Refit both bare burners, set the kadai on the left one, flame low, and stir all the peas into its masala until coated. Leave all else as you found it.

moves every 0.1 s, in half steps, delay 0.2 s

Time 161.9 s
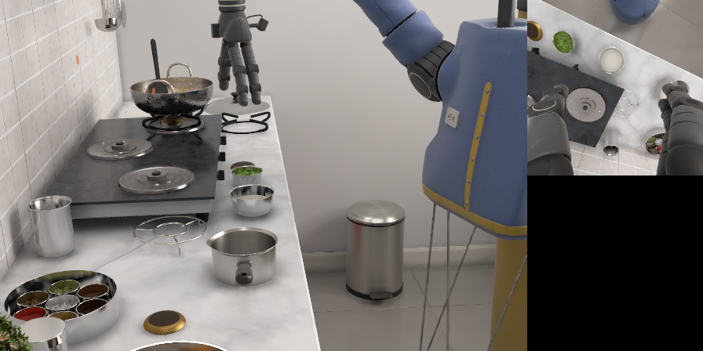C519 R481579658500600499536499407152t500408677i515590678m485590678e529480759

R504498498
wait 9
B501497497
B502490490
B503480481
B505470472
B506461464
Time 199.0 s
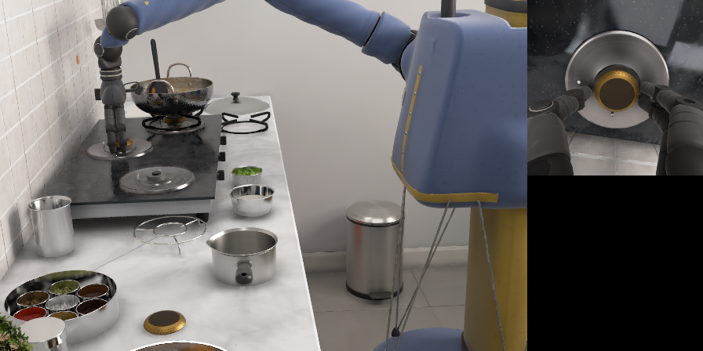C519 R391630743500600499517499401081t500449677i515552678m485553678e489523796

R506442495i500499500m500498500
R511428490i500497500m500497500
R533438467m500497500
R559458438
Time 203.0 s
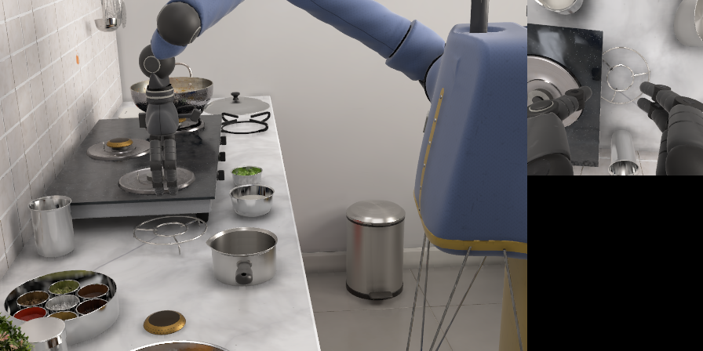C519 R440622628500600500505500400080t500448677i515551678m485551678e501511720

B501571485
B500569485
B500567485
B500564486
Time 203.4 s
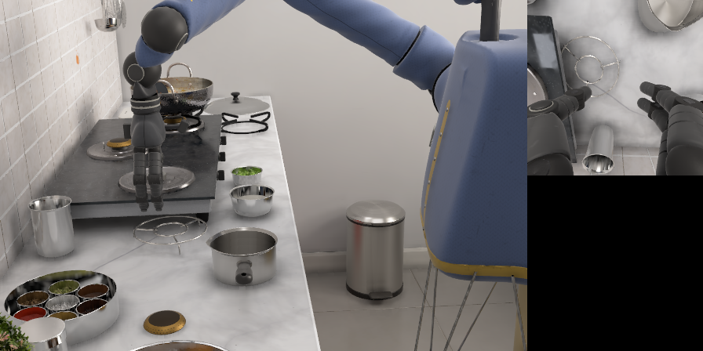C519 R436622606500600500500500400080t500448677i515551678m485551678e501511695

B500559487
B500554488
R503498501 B500550489
B500544490
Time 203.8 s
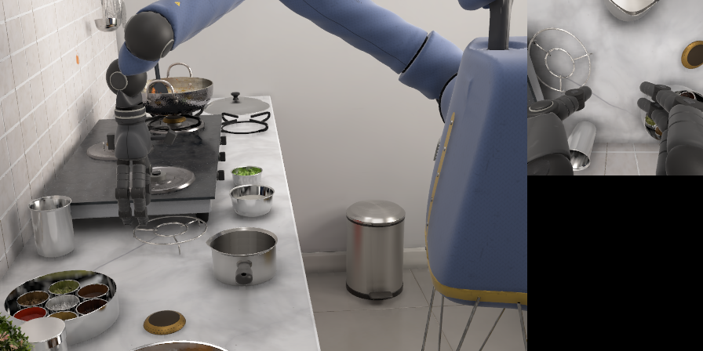C519 R431622587500600500496500400080t500448677i515551678m485551678e500511673

B500538492
B500532493
B500525494
B500519496
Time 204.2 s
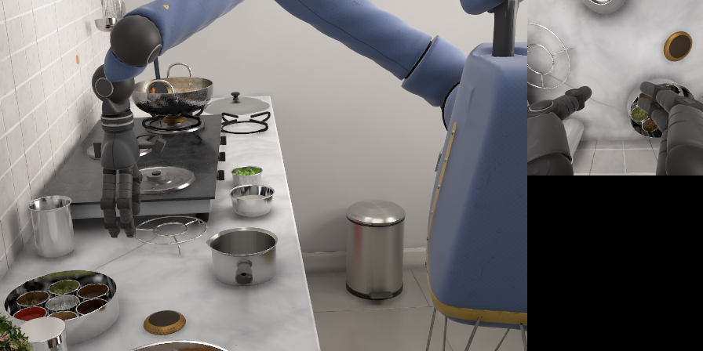C519 R428622575500600500493500400080t500448677i515551678m485551678e499511658

B500512498
hold
hold
hold
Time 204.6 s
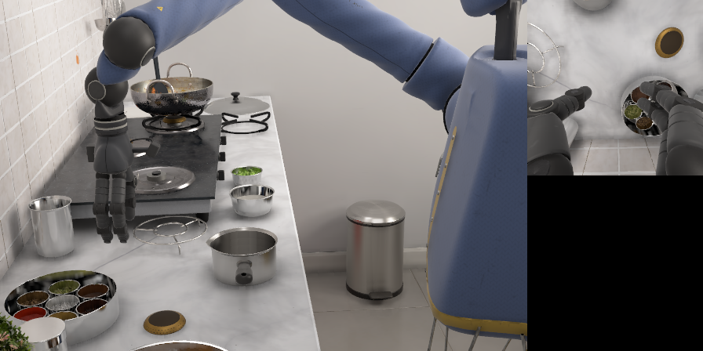C519 R426622570500600500492500400080t500449677i515551678m485551678e498511651

R507470497t500508493i500492494m500492494
R516452488500504500500t500511489i500488489m500488489
R542482476500522500500t500509495i500495500m500495500
R564534463500540500500t500512497i500491499m500491499
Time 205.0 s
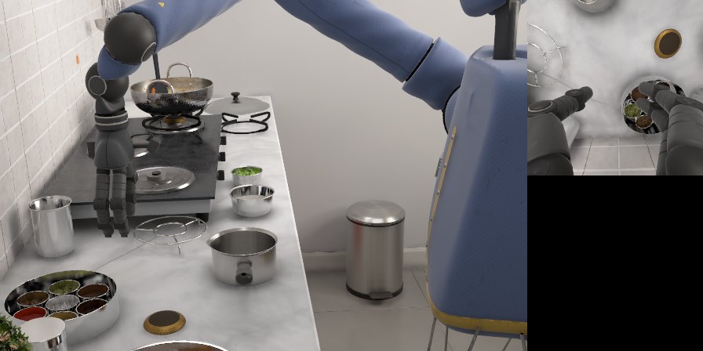C519 R427619570500600500492500400070t500453673i515545675m485546675e499510651

R566564457502554499500t500501497i500498495m500497495e480530501
R557566453500558500500t500505500i500494497m500493497e484520481
R550552438500560500500t500513497i500490497m500489497e478528473
R543536424500560500500t500497498i500502497m500502497e469542464
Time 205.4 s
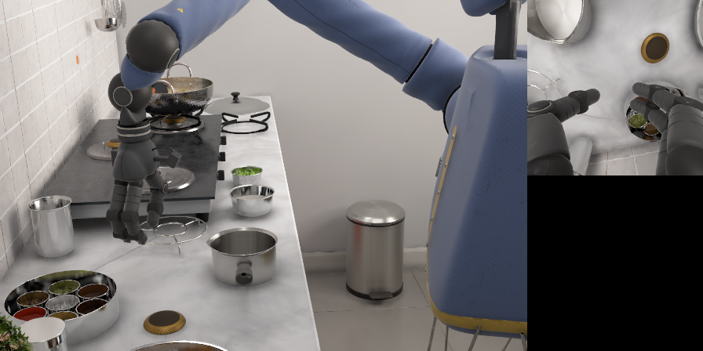C519 R439626563500600500461500408051t500463667i515537669m485536669e498512652

R533518407500560500500t500500499i500499498m500500498e469540444
R524512398500556500500t500488501i500507498m500508498e473538429
R517526405500542500500t500494499e474540428
R509546422498526501500t500495499e473548440
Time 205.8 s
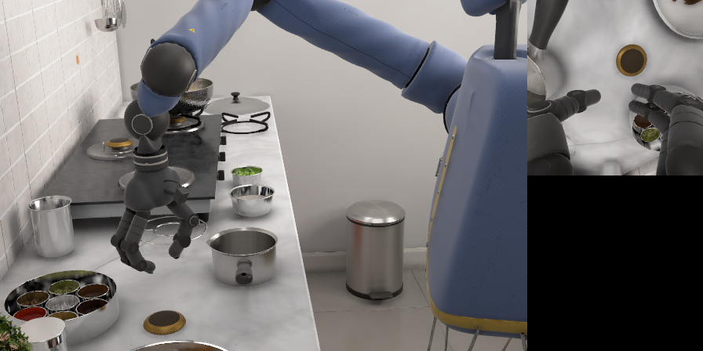C519 R447633545500600500425500434047t500465666i515535667m485534667e492519643

R503552456498512501500e477544467
R501544484e483534488
R502526499e491520500
hold
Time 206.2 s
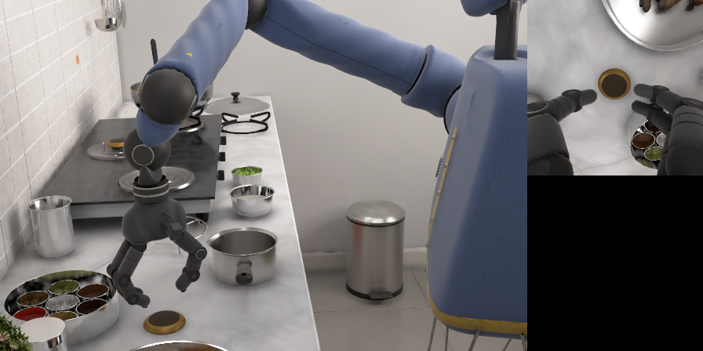C519 R448643532500600500414500448057t500460665i515539666m485539666e488527630

hold
hold
hold
hold
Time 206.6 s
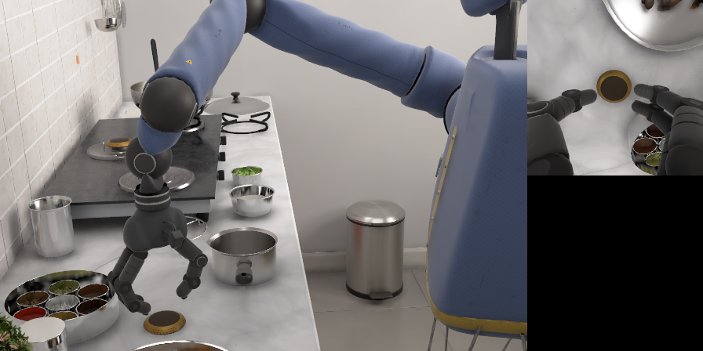C519 R448645532500600500415500448057t500460665i515539666m485539666e487529630

hold
R503520501
R502540504
R499540503
R501526502
R503516501
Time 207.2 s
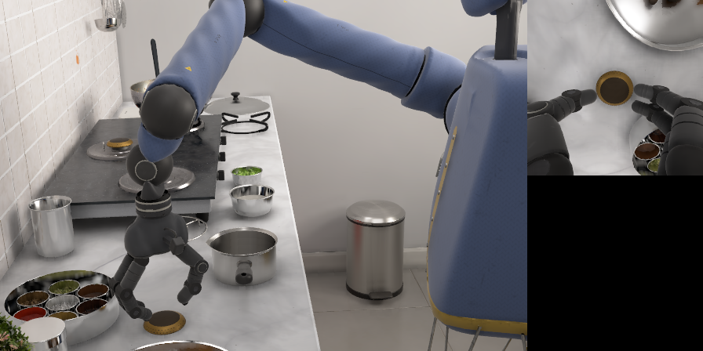C519 R448650532500600500415500448057t500459665i515539666m485539666e485532630

R502512499
R502510499
R502510499
R500506500
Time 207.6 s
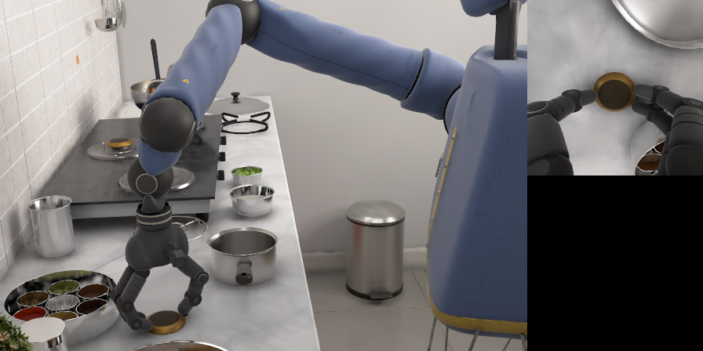C519 R448654533500600500415500448057t500459665i515539666m485539666e484535630

hold
hold
R500502500t500506495i500495494
R502500499
